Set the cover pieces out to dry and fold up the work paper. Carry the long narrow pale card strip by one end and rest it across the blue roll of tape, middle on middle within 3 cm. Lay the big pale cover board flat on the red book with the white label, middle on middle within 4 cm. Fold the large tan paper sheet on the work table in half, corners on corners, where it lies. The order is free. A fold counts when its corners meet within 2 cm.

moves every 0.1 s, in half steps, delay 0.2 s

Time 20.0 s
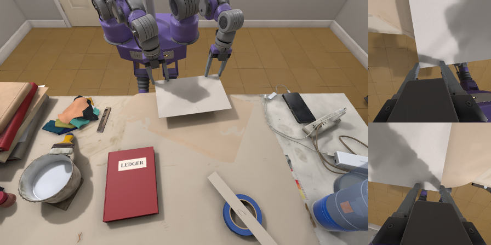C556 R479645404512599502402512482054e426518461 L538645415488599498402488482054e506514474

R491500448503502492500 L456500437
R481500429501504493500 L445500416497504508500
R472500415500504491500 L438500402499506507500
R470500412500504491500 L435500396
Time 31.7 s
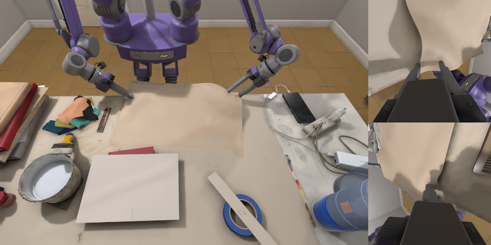C556 R447656390571570498430571502000e411531433 L559648384443582502418443502050e539537439

L496500432
L498500456
L498500479
hold
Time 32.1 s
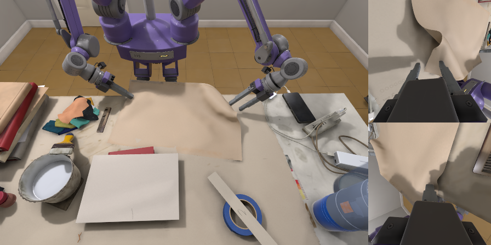C556 R447656390571570498430571502000e411531433 L558648370443582502418443502050e540542433

L499500498
hold
L502500499
L508496503
L515490508
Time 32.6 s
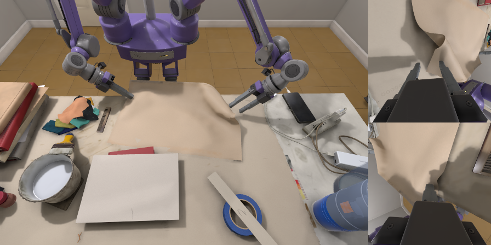C556 R447656390571570498430571502000e411531433 L558648369443582502418443502050e540542433

L525484514
L535478520
L541476522
L541476522
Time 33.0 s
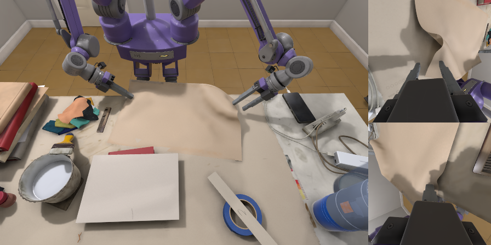C556 R447656390571570498430571502000e411531433 L563645371443582501418443502050e541541435

L531482516
L521488510
L509494504
hold
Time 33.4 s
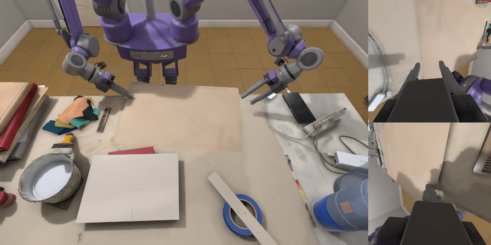C556 R447656390571570498430571502000e411531433 L570641375443582501418443502050e543541437

hold
hold
hold
hold
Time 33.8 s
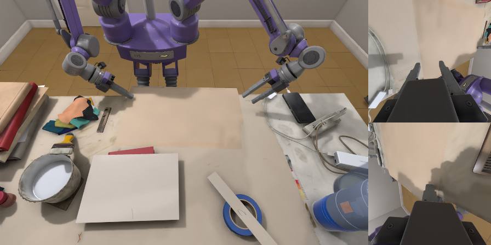C556 R447656390571570498430571502000e411531433 L570641375443582502418443502050e543541437

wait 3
L500504513496496505500
L500508530489492510500
L502512555483484515500
L503514575478478523500
L502516587474474527500
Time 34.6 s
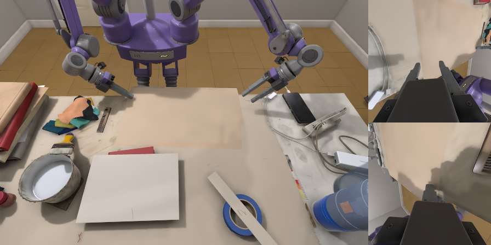C556 R447656390571570498430571502000e411531433 L570642380439579495421439502050e545539441

L503520589472472528500
L500530574476476524500
L497540556482484518500
L492552529491492509500
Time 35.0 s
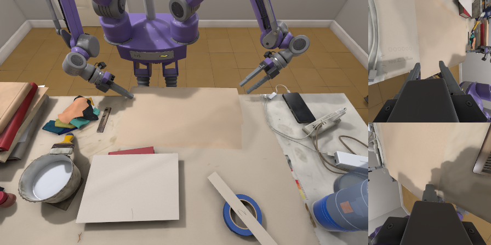C556 R447656390571570498430571502000e411531433 L571646398429563467434425500050e554540449

L485554510497498504500
L471540501
L463522499
L463500499
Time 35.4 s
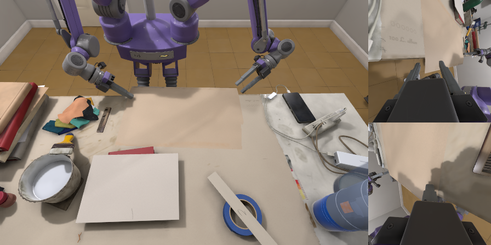C556 R447656390571570498430571502000e411531433 L568656403427556459439421502050e561547447

L470482500
L482466500
L493460499
L499468498
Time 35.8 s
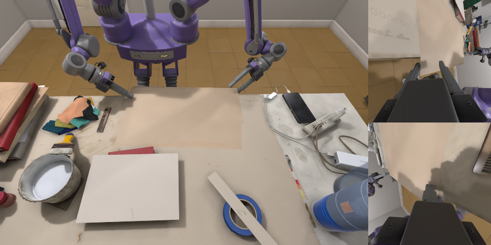C556 R447656390571570498430571502000e411531433 L561655403427556460438421502050e557543447

L499480498
L499490498
hold
hold
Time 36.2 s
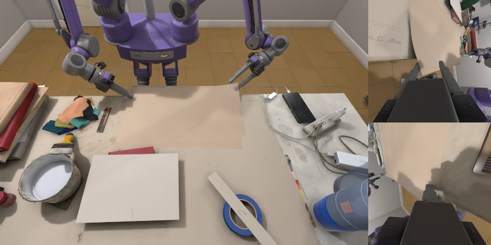C556 R447656390571570498430571502000e411531433 L561649403427556460438421502050e554540449

L500500500
L499500498
L500500491
L500500478503502501500
L498502461506506499500
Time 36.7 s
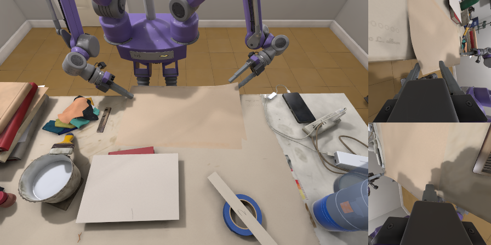C556 R447656390571570498430571502000e411531433 L561649402427556460438421502050e554540449

L497502445509510500500
L496502437509512500500
L497502434509512500500
L495502433511514499500
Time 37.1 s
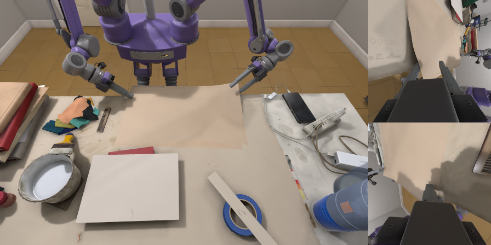C556 R447656390571570498430571502000e411531433 L560649392425558468439421502050e552542443

L494500436512514496500
L494500440512516494500
L495500446515516490500
L495498451517518485500
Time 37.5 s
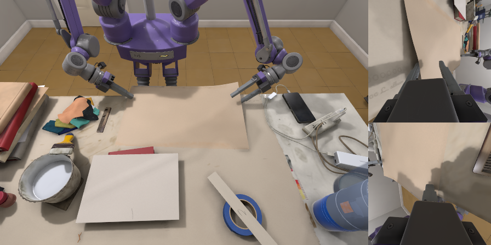C556 R447656390571570498430571502000e411531433 L559649378424562482437422502050e550546436

L494498458516518483500
L495498469513516486500
L497498481509510491500
L500498491
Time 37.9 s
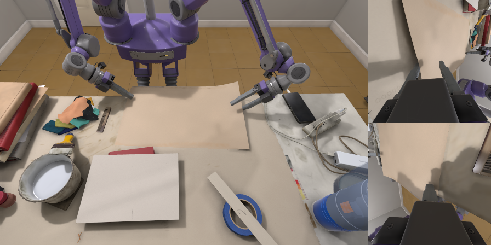C556 R447656390571570498430571502000e411531433 L558649370429571500429429502050e546548431

hold
hold
hold
hold
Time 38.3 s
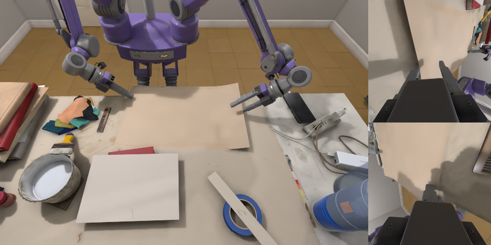C556 R447656390571570498430571502000e411531433 L558649368431572502428431502050e545549430

hold
L500500500500500500460
L502500499500500500460
L502498499500500500460
L504496498500500500460
L504494500500500500471
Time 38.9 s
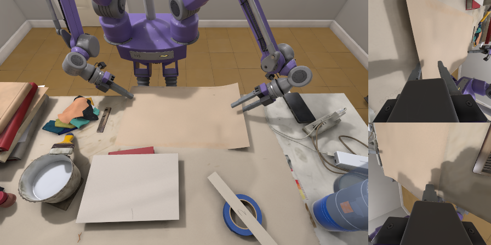C556 R447656390571570498430571502000e411531433 L558649368431572502428431502029e545549430

L504492500
L497488499500500496500
L491480500500500491500
L475464499500500482500
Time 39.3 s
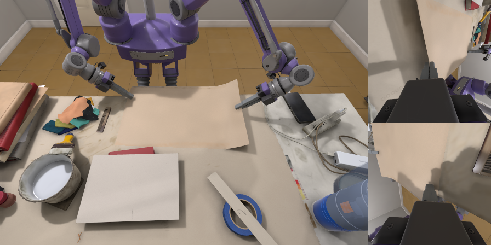C556 R447656390571570498430571502000e411531433 L559647368431573502427431502002e544547431

L460450501500500473500
L449440502499500467500
L445436502499500462500
L440438502499500462500
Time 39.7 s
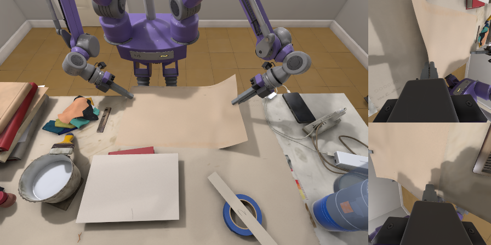C556 R447656390571570498430571502000e411531433 L551637369445584501416445502002e532534438

L437444501499500462500
L435448500499500462500
L433450501499500462500
L431452502499500462500
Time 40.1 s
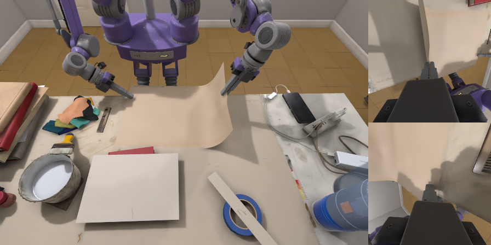C556 R447656390571570498430571502000e411531433 L538624369471596501404471502002e516521452

L427454502499500464500
L422462502499500467500
L415470501499500467500
L409476502499500467500
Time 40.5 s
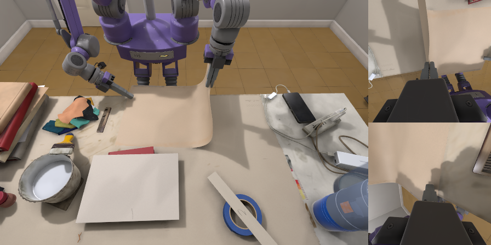C556 R447656390571570498430571502000e411531433 L523615369497600500400497503002e507516465

L404480502500500469500
L404486502500500473500
L403496501500500473500
L403510503499500476500
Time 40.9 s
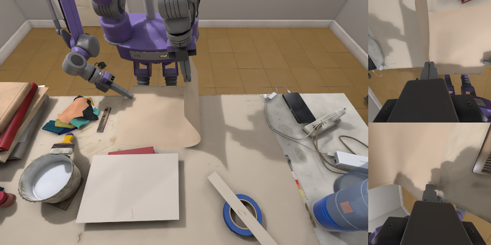C556 R447656390571570498430571502000e411531433 L503610370521598499402521502002e505516467

L403520503501500479500
L404528502502500481500
L406534501501500484500
L411546503500500487500
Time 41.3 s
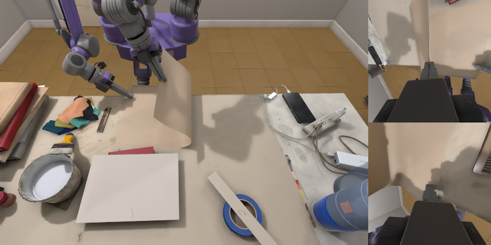C556 R447656390571570498430571502000e411531433 L482614370537593499407537502002e499519459

L416556503499500489500
L422562502500500491500
L428568501501500493500
L440570502502500495500
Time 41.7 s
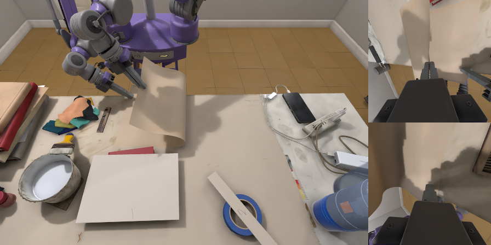C556 R447656390571570498430571502000e411531433 L464625371545589498411545502002e488525448

L451568501500500496500
L460564501
L467558501501500497500
L478544500501500497500
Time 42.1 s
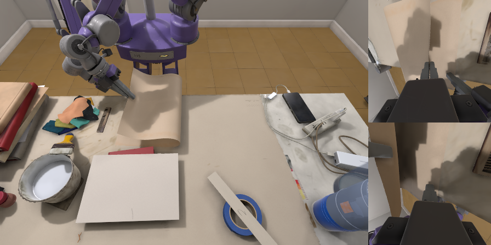C556 R447656390571570498430571502000e411531433 L453639371549587498413549502002e478533440

L486528498
L493514499
hold
hold
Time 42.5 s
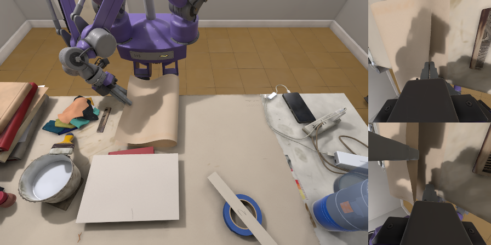C556 R447656390571570498430571502000e411531433 L449646371550587499413550502002e474538436

hold
hold
hold
hold
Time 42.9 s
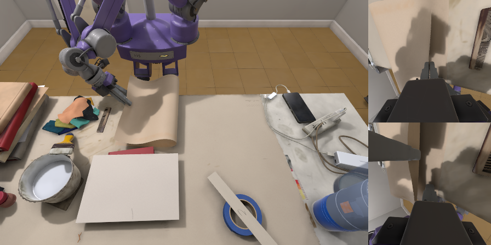C556 R447656390571570498430571502000e411531433 L449646371550587499413550502002e474538437

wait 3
R496502500 L500502500
R488496499 L500504500499500503500
R476488501 L499508503500500509500
R463480503499500498500 L498510505501500511500
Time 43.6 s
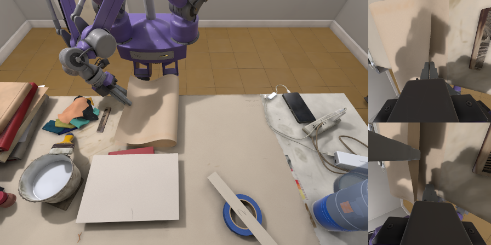C556 R446656390571570498430571502000e411531434 L449646371549587499413549502002e474538437

R459476503 L497510504502500512500
R462472504500500496500 L499512503501500511500
R478462505500500496500 L499514503500500509500
R497454504500500496500 L498516501
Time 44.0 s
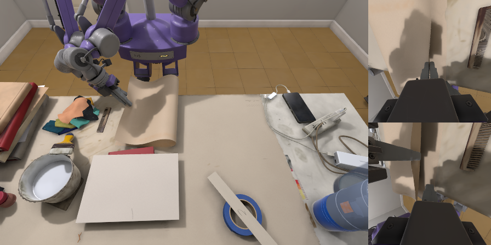C556 R439651391572570498430572502000e408528438 L449648372542591499409542502002e476536437

R520460503 L498516501
R539472502501500497500 L498518501
R554488499 L498516501
R558504499 L499512498
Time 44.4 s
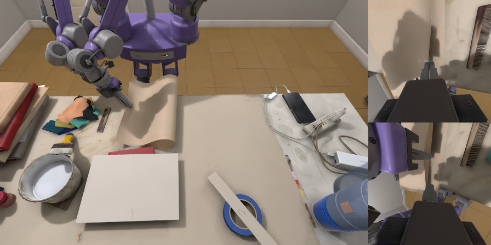C556 R440643392574568498432574502000e411523446 L448652372540592499408540502002e476537436

R548520497498500501500 L499508498501500502500
R540534499500500504500
R529546499500498509500
R515550499501498511500 L496504500499492489516
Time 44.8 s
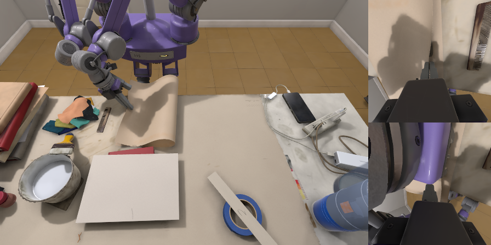C556 R449644392575566497434575502000e413525442 L449654372535594498406535505002e477536437

R506546499501500511500
R503538501500500509500 L498500501
R501524502 L496486502500498500500
R500514500 L492472502501500506500
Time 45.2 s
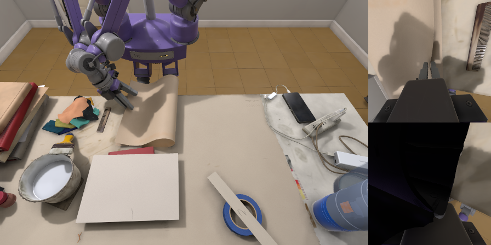C556 R453654391572570498431572502000e414530435 L448654372538592499408538503018e475538436

L489454501500500513500
L496440500500498518500
L515434499500498522500
L538436500500494522540
